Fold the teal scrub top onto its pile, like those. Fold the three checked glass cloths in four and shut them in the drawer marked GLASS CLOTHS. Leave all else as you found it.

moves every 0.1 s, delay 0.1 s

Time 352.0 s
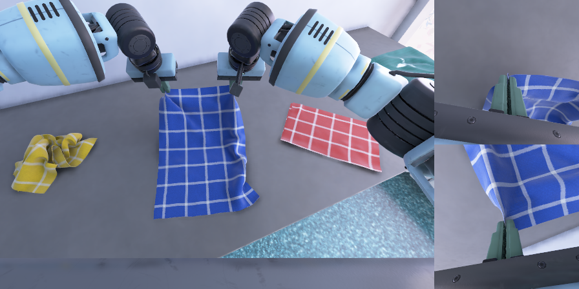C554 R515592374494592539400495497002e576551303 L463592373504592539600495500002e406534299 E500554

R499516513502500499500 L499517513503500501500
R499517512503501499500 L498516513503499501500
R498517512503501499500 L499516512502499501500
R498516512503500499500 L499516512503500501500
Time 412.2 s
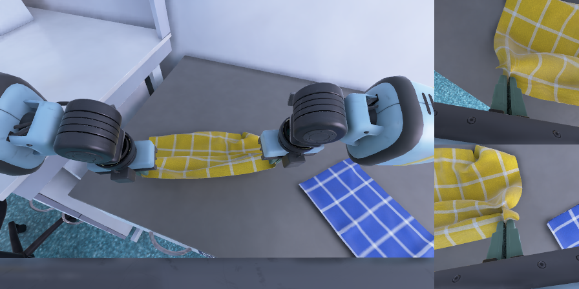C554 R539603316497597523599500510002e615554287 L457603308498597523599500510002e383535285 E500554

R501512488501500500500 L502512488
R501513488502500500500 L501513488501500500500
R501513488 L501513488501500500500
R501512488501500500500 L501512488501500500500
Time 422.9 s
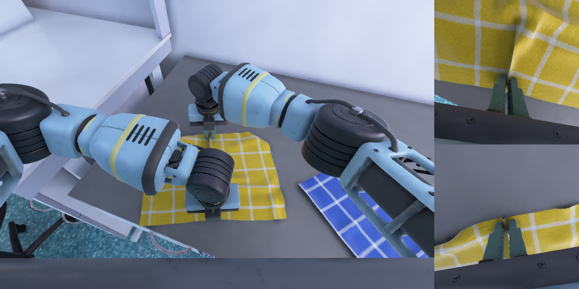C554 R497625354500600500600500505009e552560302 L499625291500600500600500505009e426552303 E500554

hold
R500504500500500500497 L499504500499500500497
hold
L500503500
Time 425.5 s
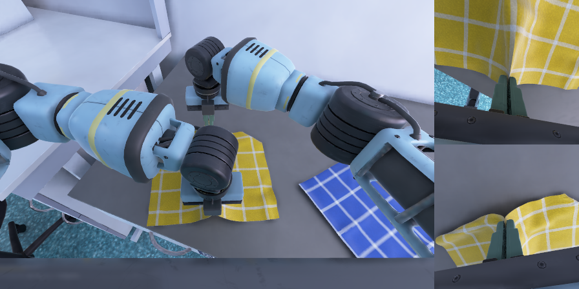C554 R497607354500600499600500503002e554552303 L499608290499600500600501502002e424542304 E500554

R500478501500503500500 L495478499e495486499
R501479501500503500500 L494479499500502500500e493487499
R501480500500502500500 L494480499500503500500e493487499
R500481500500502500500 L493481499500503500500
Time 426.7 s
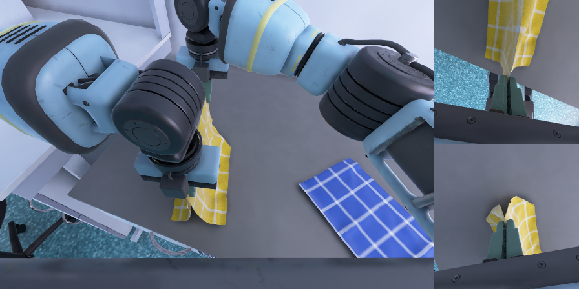C554 R495583355500600500599500486002e552538304 L487583289500600500599500485002e411528300 E500554

R494487500500505500500 L482487502500505500500
R493487501500505500500 L481487502500505500500
R493487501500505500500 L480487502500505500500
R493489500500505500500 L479488502500505500500
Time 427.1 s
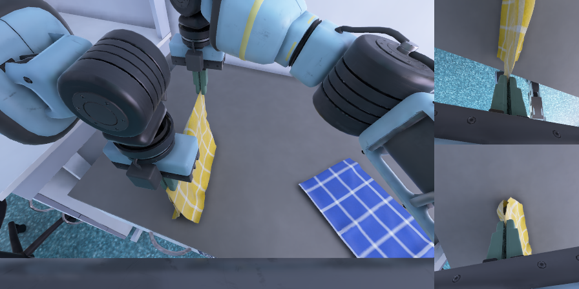C554 R492577355499600500598500478002e548535304 L478577290500600500597500478002e402526296 E500554

R493490500500505500500 L480490502500504500500
R495494500 L488494501
R499498500 L496498501500501501500
hold
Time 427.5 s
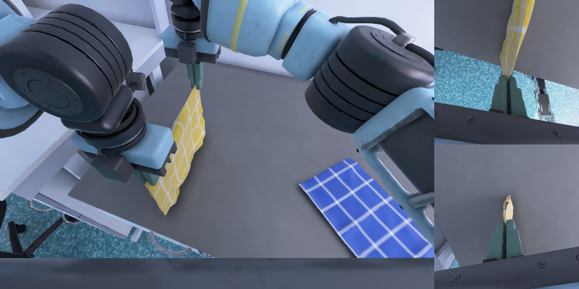C554 R490574355500600500597500474002e546533303 L473574291500600500597500474002e396525293 E500554

hold
hold
hold
hold
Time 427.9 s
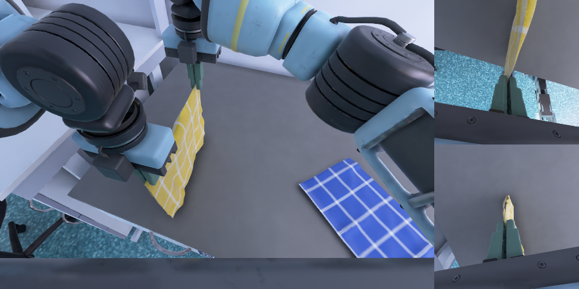C554 R491574355499600500597500474002e546533303 L473574291500600500597500474002e396525293 E500554

hold
hold
hold
hold
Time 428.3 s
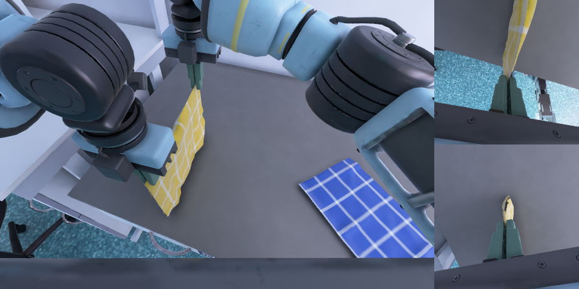C554 R490574355499600500597500474002e546533303 L473574291500600500597500474002e396525293 E500554

hold
hold
hold
hold
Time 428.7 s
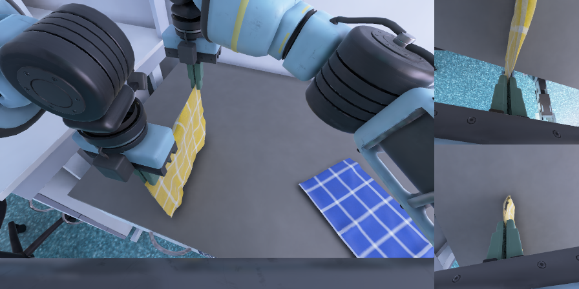C554 R490574355499600500597500474002e546533303 L473574291500600500597500474002e396525293 E500554

hold
hold
hold
hold
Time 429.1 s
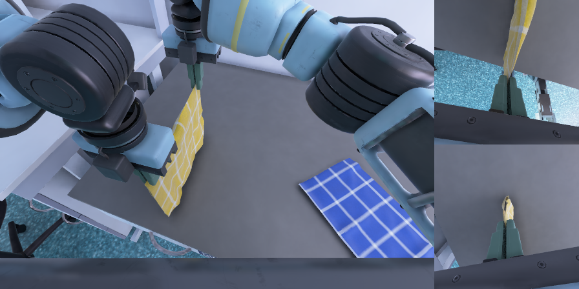C554 R490574355499600500597500474002e546533303 L473574291500600500597500474002e396525293 E500554

hold
hold
hold
hold
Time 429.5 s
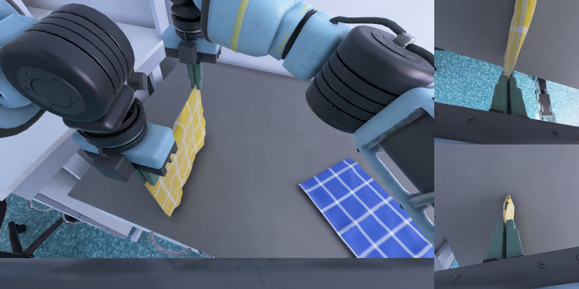C554 R491574355499600500597500474002e546533303 L473574291500600500597500474002e396525293 E500554

hold
hold
hold
hold
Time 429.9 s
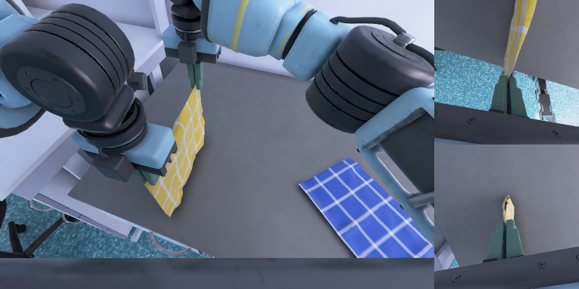C554 R490574355499600500597500474002e546533303 L473574291500600500597500474002e396525293 E500554

hold
hold
hold
Le501515503
Le502527505
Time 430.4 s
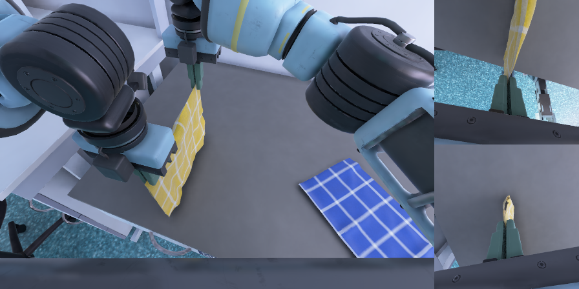C554 R490574355499600500597500474002e546533303 L473574291500600500597501474002e397528293 E500554

Le504528505
Le505525504
Le505525503
Le507526503
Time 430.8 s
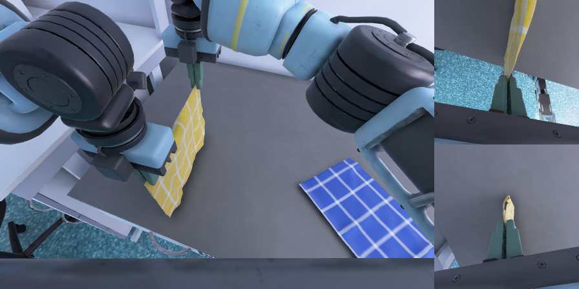C554 R490574355499600500597500474002e546533303 L473574291500600500597500474002e399539295 E500554

R504502499 L505503498
R512506497500501499500 L512506496e511501506
R518507497 L517507495e512490507
R519508496 L519508495500500499500e513492507
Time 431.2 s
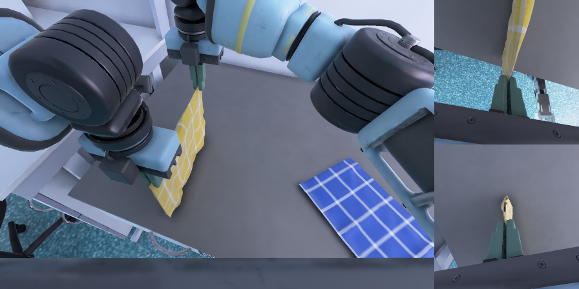C554 R494576354500600500596500473002e552535304 L476576290499600500596501474002e404542298 E500554

R517508496 L518508495e516498507
R516508496500500501500 L517508495501500501500e519501508
R517508495501500502500 L517508496e522501507
R518509495501500502500 L518509495500500502500
